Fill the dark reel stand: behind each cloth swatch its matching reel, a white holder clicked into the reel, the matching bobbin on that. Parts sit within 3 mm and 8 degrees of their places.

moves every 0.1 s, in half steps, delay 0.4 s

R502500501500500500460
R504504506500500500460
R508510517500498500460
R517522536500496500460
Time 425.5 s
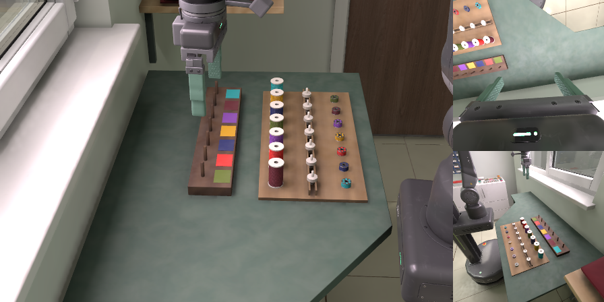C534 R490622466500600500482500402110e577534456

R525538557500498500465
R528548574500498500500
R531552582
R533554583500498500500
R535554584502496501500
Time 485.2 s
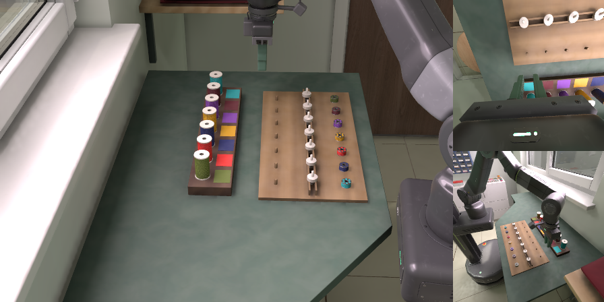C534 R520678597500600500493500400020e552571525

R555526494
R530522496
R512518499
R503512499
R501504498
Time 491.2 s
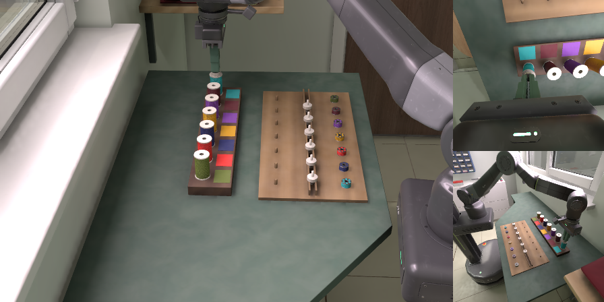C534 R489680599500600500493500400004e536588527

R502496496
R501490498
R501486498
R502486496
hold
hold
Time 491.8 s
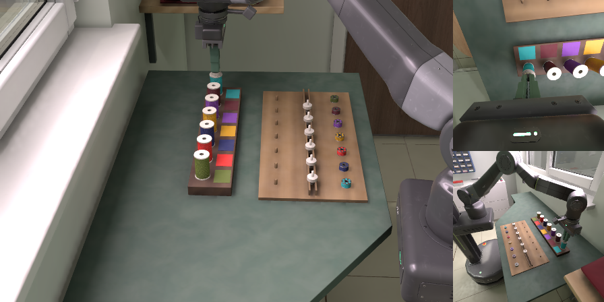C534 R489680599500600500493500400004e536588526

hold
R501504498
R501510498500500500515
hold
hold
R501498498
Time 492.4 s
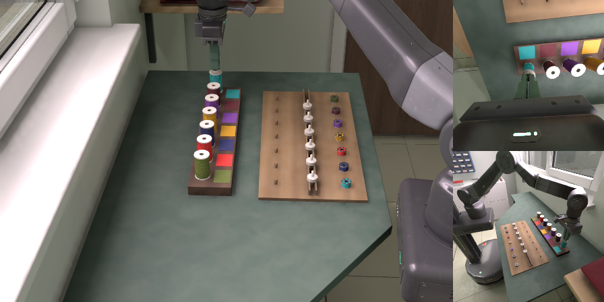C534 R489678599500600500493500400004e536587526

hold
hold
hold
hold
R503482497
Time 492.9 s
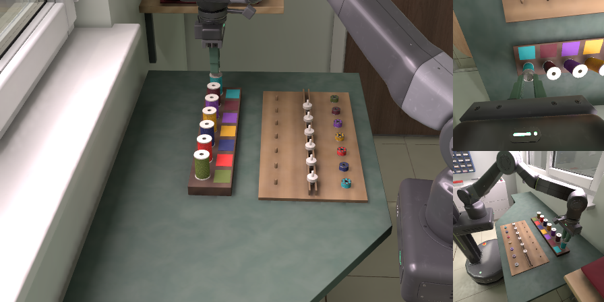C534 R489680599500600500493500400019e536588526

R506468496
R521460492
R541464486
R570474476
R594490467
R606506464
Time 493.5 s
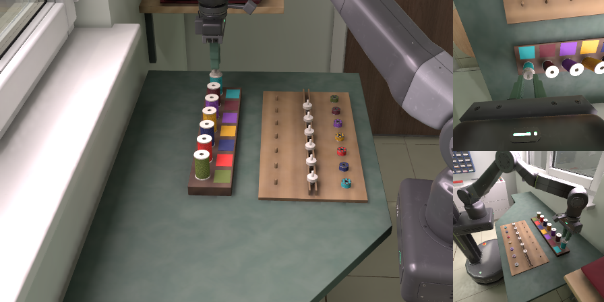C534 R489676599500600500493500400019e537586526

R607516462
R606524464
R604528463
R603534465
R599536465
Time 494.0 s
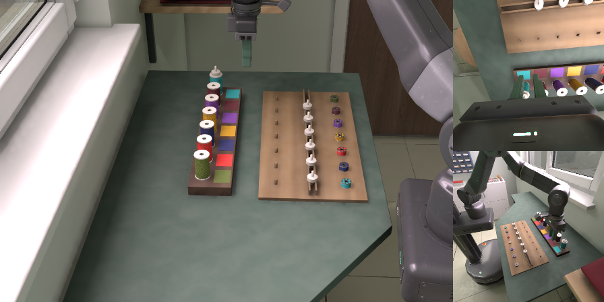C534 R511673592500600500493500400019e548570521

R583538471
R565536477
R539532487
R516524494
R503512497
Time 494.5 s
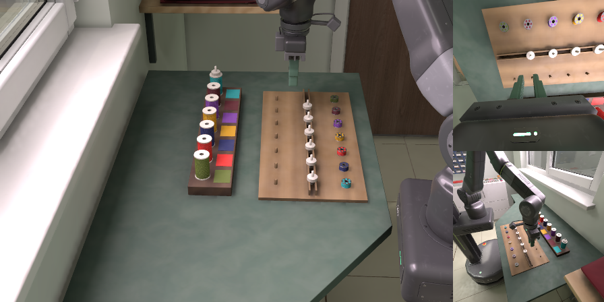C534 R538682583500600500493500400019e560560519

hold
hold
R499508497
R499518497
R501522498
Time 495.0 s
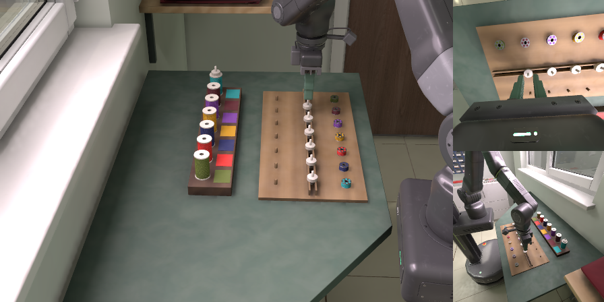C534 R545689581500600500493500400019e562561521

R501520498
R501514498
R501506498
hold
R501500498500500500481
hold
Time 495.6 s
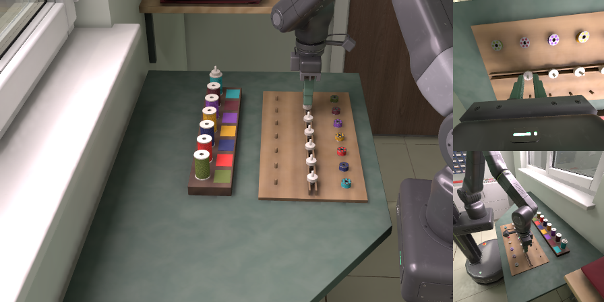C534 R545693580500600500493500400019e561563523

hold
hold
hold
hold
hold
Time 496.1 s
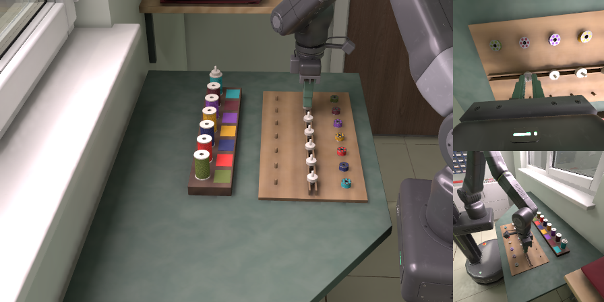C534 R544695580500600500493500400014e561564524

hold
R501486498
R501470498
R498454499
R491446500
R467446501
R442450502
R420458503
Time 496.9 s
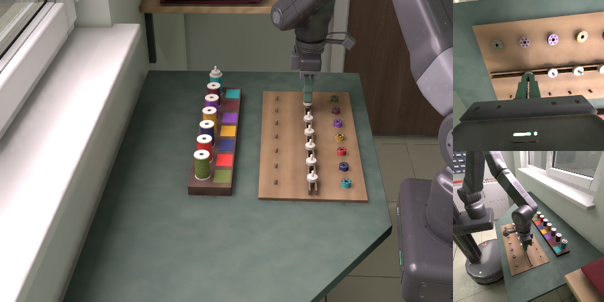C534 R544691580500600500493500400004e561562523

R406464504
R400470503
R399474505
R399478505
R397480504
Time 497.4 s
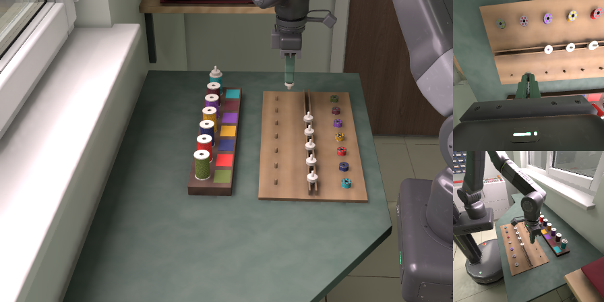C534 R530678581500600500493500400004e559559517

R399484505
R408490505
R426498504
R445506501
R471512500
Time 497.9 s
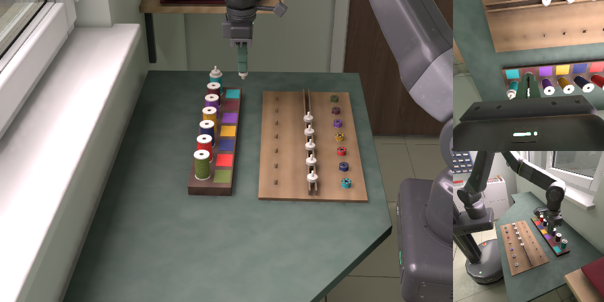C534 R503672583501600500493500400004e547566515

R490514498
R501510498
hold
hold
hold
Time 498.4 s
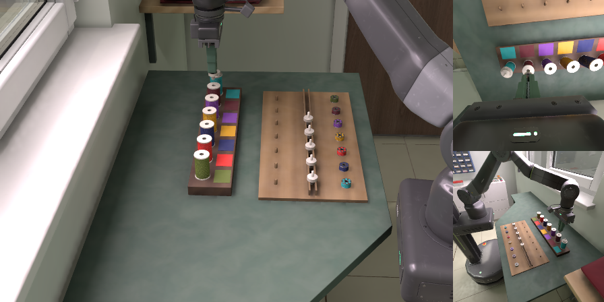C534 R487673584500600500493500400004e538575517

R503504499
R503510499
R503514499
R503514497
R502516496
R501518498
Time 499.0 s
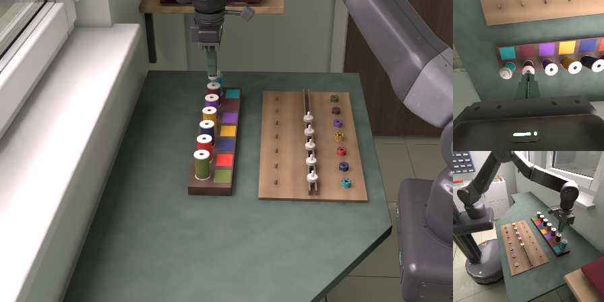C534 R487675584500600500493500400004e537576517

R501522498
R501524498
R501530498
R501530498
hold
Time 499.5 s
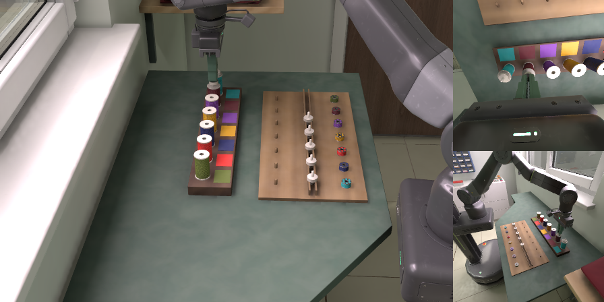C534 R488679584500600500493500400004e536578518

hold
R501510498
R501496498
R501488498
R502486496
R502488496
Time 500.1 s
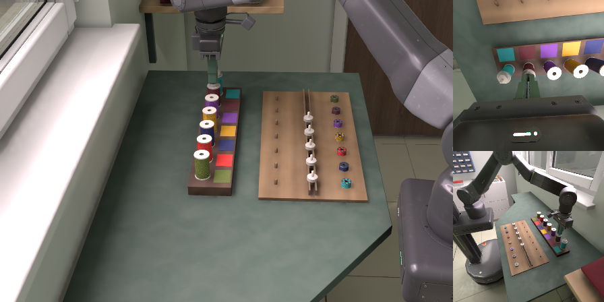C534 R488680585500600500493500400004e536579518

hold
hold
hold
R501502498
R501508498500500500515
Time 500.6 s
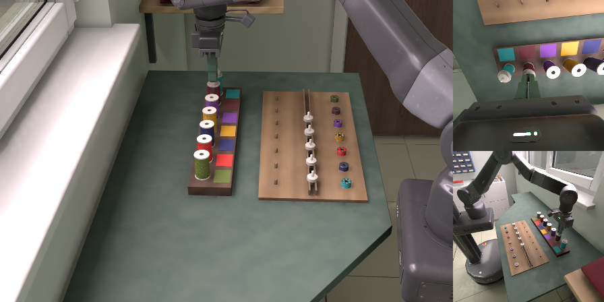C534 R488679584500600500493500400004e536577518

R501508498
hold
hold
hold
hold
hold
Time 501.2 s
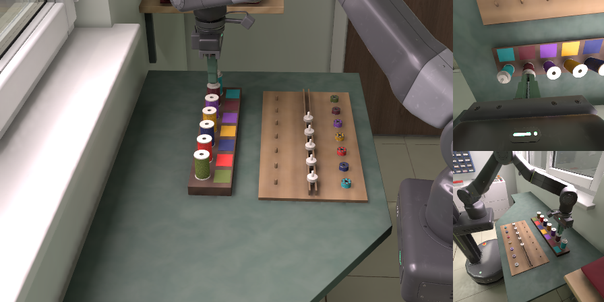C534 R488680584500600500493500400004e536578518

hold
R503484499
R506468496
R521460492
R540462485
R570476476
R594492467
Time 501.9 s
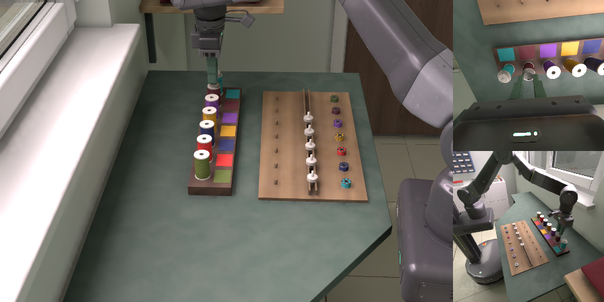C534 R488678585500600500493500400019e536578518

R606506464
R607516462
R607524462
R606528464
R603534465
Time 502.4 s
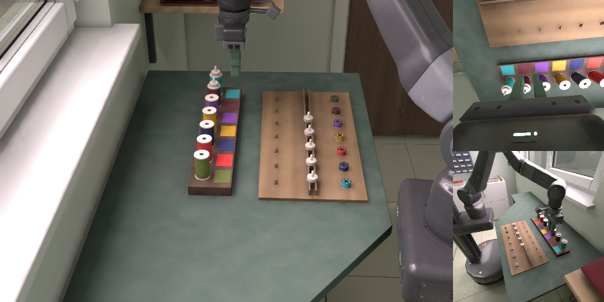C534 R504672579500600500493500400019e545566514

R598538467
R583536471
R565534477
R540530485
R516524494
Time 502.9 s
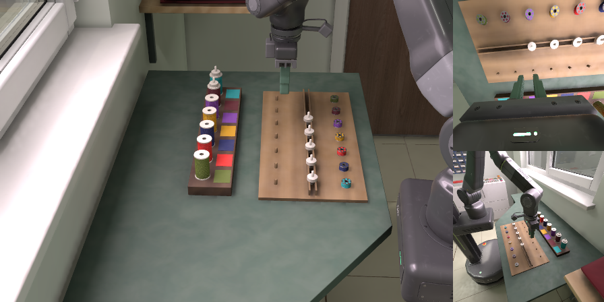C534 R532680570500600500493500400019e558556511

R503514497
hold
hold
hold
R501508498
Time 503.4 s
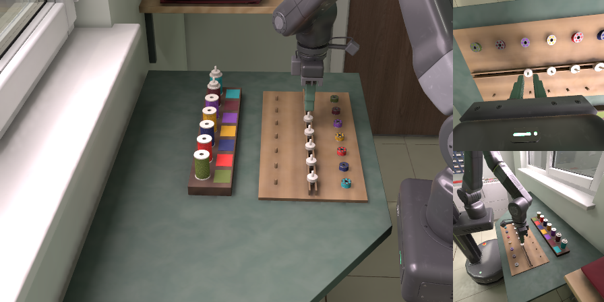C534 R544689566500600500493500400019e562555513

R500518500
R501522498
R501520498
R501514498
R501506498
R501500498
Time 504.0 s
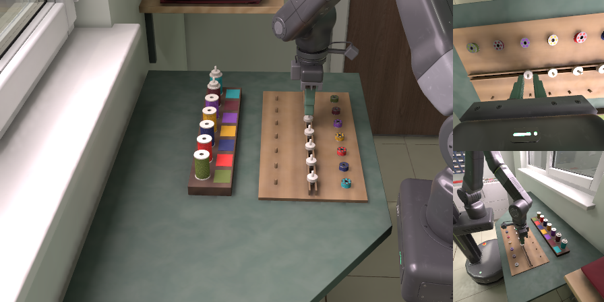C534 R544692566500600500493500400019e561557515

R501500498502500501481
hold
hold
hold
hold
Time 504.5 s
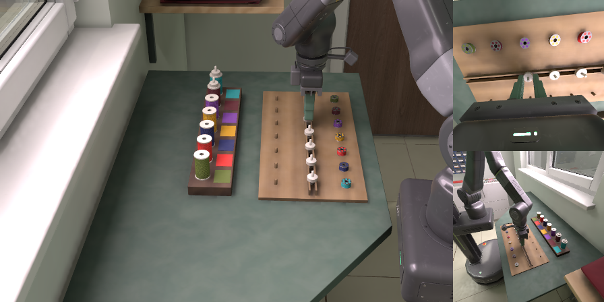C534 R544694566500600500493500400019e559559517

hold
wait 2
R501486498
R499470497
R496454498
R492446499
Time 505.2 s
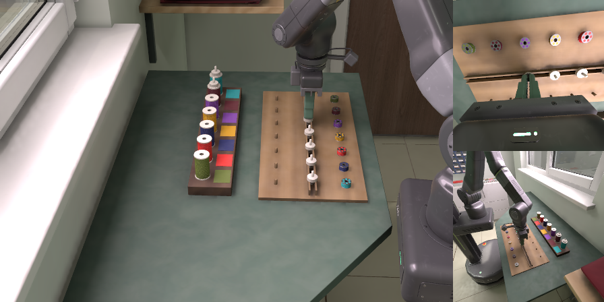C534 R544694566500600500493500400004e559559517

R470446500
R443452501
R420458503
R405464506
R401470506
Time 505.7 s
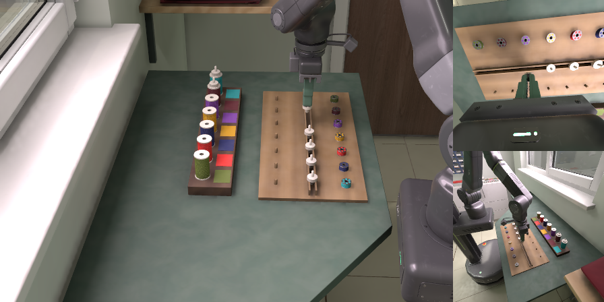C534 R542685566500600500493500400004e562554512

R399474505
R399478505
R399482505
R402486504
R409490503
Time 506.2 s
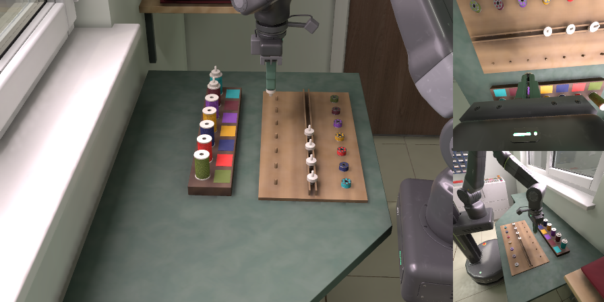C534 R519675568500600500493500400004e555555507

R425496501
R446504502
R471512500
R489514500
R500510500
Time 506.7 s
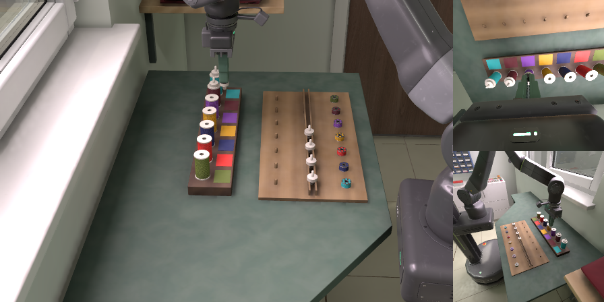C534 R493671569501600500493500400004e543563507

hold
hold
R502498496
hold
R502504496
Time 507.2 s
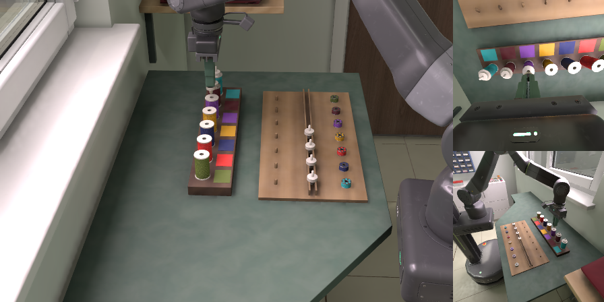C534 R487674570500600500493500400004e538568508

R503510497
R501514498
R501514498
R501516498
R503518499
R501522498
